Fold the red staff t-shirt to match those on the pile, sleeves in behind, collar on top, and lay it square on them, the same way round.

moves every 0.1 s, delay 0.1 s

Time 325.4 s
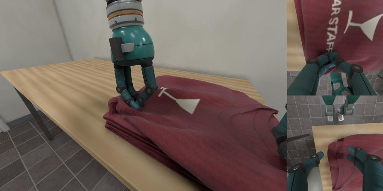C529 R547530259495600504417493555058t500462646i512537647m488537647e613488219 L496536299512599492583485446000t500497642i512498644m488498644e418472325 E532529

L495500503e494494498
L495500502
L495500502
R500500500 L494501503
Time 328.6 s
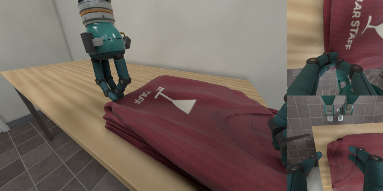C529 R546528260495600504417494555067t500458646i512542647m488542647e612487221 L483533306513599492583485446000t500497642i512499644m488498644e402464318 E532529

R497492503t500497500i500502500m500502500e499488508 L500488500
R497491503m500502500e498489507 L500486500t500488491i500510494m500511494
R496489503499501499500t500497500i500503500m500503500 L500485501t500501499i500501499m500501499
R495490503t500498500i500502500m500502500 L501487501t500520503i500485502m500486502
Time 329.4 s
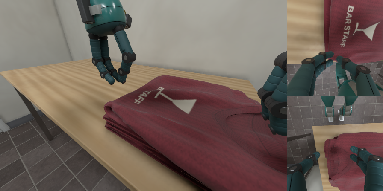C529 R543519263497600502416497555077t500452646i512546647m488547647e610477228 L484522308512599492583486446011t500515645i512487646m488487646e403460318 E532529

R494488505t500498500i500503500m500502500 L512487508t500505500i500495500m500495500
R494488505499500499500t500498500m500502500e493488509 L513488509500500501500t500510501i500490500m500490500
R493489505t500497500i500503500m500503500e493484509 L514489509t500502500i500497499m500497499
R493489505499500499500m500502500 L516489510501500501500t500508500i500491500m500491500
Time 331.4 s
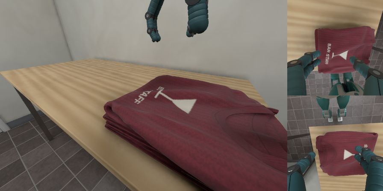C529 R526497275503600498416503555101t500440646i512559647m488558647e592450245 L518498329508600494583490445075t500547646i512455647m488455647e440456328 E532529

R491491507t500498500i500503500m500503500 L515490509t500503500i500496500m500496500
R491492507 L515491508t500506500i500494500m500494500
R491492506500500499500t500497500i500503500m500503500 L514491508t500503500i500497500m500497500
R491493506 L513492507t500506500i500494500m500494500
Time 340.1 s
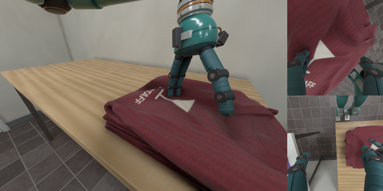C529 R570489252500600500416500555126t500425645i512574647m488574647e619447198 L525531299506596473523473407126t500575646i512426647m488426647e448479328 E532529

L499500506
L499500506
L499500506
L499500506
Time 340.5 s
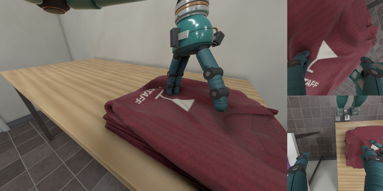C529 R570489252500600500416500555126t500425645i512574647m488574647e619447198 L524531302506596473523473407126t500575646i512426647m488426647e447478328 E532529

L499500506
L499500506
L499501506
L499501506
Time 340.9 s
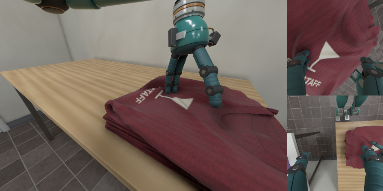C529 R570489252500600500416500555126t500425645i512574647m488574647e619447198 L524530304506596473523473407126t500575646i512426647m488426647e446478328 E532529

L499500505
L499500505
L499500506
L499500506
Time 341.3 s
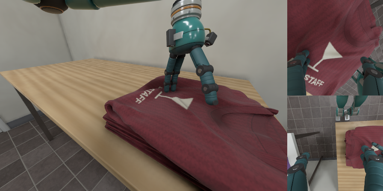C529 R570489252500600500416500555126t500425645i512574647m488574647e619447198 L524531306506596473523473407126t500575646i512426647m488426647e446478328 E532529

L499500506
L499500506
L499500506
L499500506
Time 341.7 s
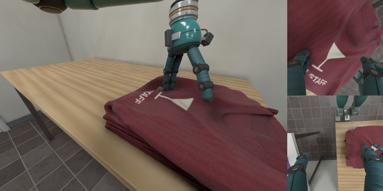C529 R570489252500600500416500555126t500425645i512574647m488574647e619447198 L523530309507596473523473407126t500575646i512426647m488426647e445478328 E532529

L499500505
L499500505
L499500506
L499501506
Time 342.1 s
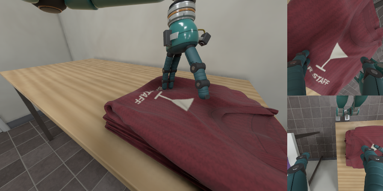C529 R570489252500600500416500555126t500425645i512574647m488574647e619447198 L523530311506596473523473407126t500575646i512426647m488426647e445478328 E532529

L499500506
L499500506
L499500506
L499500506
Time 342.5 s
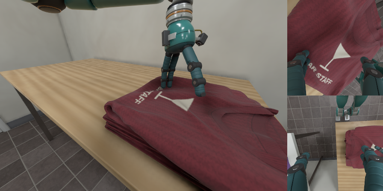C529 R570489252500600500416500555126t500425645i512574647m488574647e619447198 L522530314506596473523473407126t500575646i512426647m488426647e444478328 E532529

L499500505
L499500505
L499500506
L499500506
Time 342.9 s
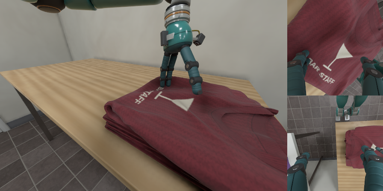C529 R570489252500600500416500555126t500425645i512574647m488574647e619447198 L522530316506596473523473407126t500575646i512426647m488426647e444478328 E532529

L499500506
L499500505
L498500505
L498500506
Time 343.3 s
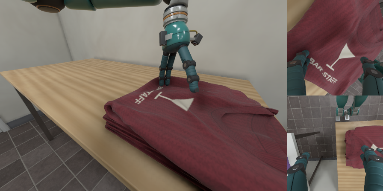C529 R570489252500600500416500555126t500425645i512574647m488574647e619447198 L521530319507596473523473407126t500575646i512426647m488426647e444478328 E532529

L499500506
L499500506
L499500505
L499500506
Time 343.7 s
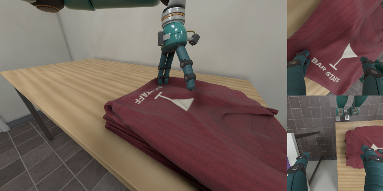C529 R570489252500600500416500555126t500425645i512574647m488574647e619447198 L521530322506596473523473407126t500575646i512426647m488426647e443478328 E532529

L499500506
L499500506
L499500505
L499499505
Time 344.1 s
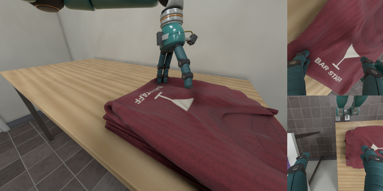C529 R570489252500600500416500555126t500425645i512574647m488574647e619447198 L521530324506596473523473407126t500575646i512426647m488426647e443477328 E532529

L499499506
L499500506
L499500506
L499500506
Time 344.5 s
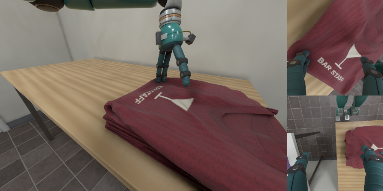C529 R570489252500600500416500555126t500425645i512574647m488574647e619447198 L520530327506596473523473407126t500575646i512426647m488426647e443477328 E532529

L499500506
L499500505
L499500505
L499500505
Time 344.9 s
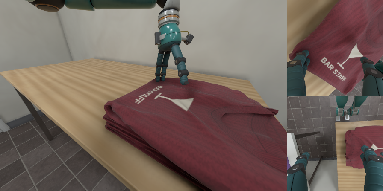C529 R570489252500600500416500555126t500425645i512574647m488574647e619447198 L520530329507596473523473407126t500575646i512426647m488426647e443477328 E532529

L499500504
hold
hold
hold
L500498500
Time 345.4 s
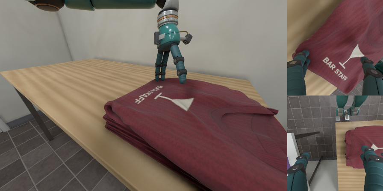C529 R570489252500600500416500555126t500425645i512574647m488574647e619447198 L519530330506596473523473407126t500575646i512426647m488426647e443477328 E532529

L500495500i500499499
L500490500
L500487500
L500484500
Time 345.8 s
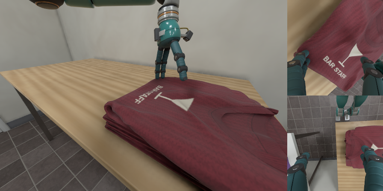C529 R570489252500600500416500555126t500425645i512574647m488574647e619447198 L519527330506596473523473407126t500575646i512426646m488426647e443476328 E532529

L500482500
L500480500500499500500i500500501
L500480501501497500500
L501479501501494501500
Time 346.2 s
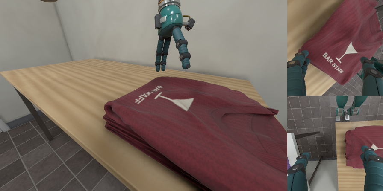C529 R570489252500600500416500555126t500425645i512574647m488574647e619447198 L519518330507596474525473407126t500575646i512425646m488426647e443471328 E532529

L501479500501492502500i500501500
L502479500502491502500
L503480500502491501500
L503480501502490501500
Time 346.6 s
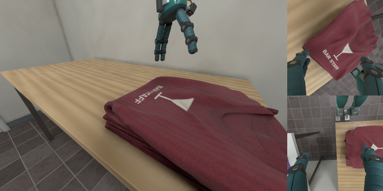C529 R570489252500600500416500555126t500425645i512574647m488574647e619447198 L520510330508597477536476410126t500575646i512426647m488426647e444468328 E532529

L503480502501490502500e503485500
L505480502501491502500
L506482502502491501500
L506482501502491501500
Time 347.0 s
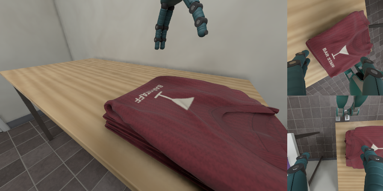C529 R570488252499600500416500555126t500425645i512574647m488574647e619447198 L522500331510598481550479416126t500575646i512426647m488426647e445460328 E532529

L506483502502490502500
L507484502502490502500
L508485503502491501500
L509485503502491501500
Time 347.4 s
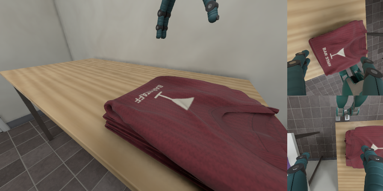C529 R570488252500600500416500555126t500425645i512574647m488574647e619447198 L525493332510598486562483423126t500575646i512426647m488426647e449456327 E532529

L509486503502491502500
L509488502502491502500
L510489503502491501500
L510490503501491501500
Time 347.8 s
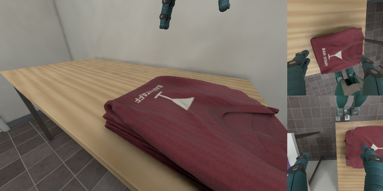C529 R570488252500600500416500555126t500425645i512574647m488574647e619447198 L529488333510599489571486431126t500575646i512426647m488426647e452453326 E532529

L510491503501491501500
L510493503502492502500
L508494503502494501500
L507496502501495501500
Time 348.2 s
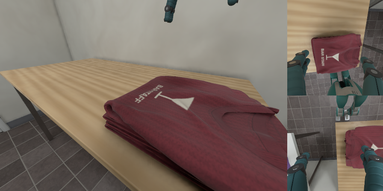C529 R570488252500600500416500555126t500425645i512574647m488574647e619447198 L533484334509599493579489440126t500575646i512426647m488426647e458450325 E532529

L506498502501495501500
L505498502
L503499501500498500500
hold
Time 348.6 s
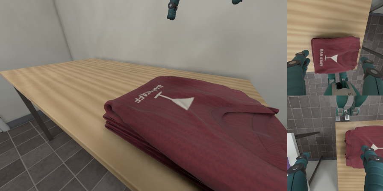C529 R570488252500600500416500555126t500425645i512574647m488574647e619447198 L535483335508599494583490445126t500575646i512426647m488426647e461449324 E532529

hold
L500500500
hold
hold
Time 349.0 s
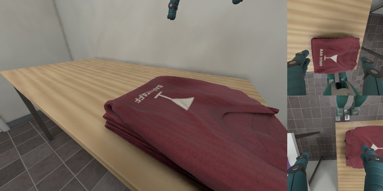C529 R570488252500600500416500555126t500425645i512574647m488574647e619447198 L535483335509599494583490446126t500575646i512426647m488426647e461449324 E532529

hold
hold
hold
hold
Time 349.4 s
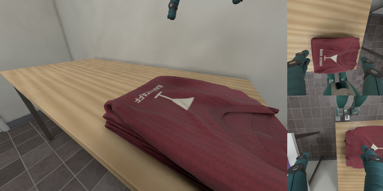C529 R570488252500600500416500555126t500425645i512574647m488574647e619447198 L535483335509599494583490445126t500575646i512426647m488426647e461449324 E532529

done
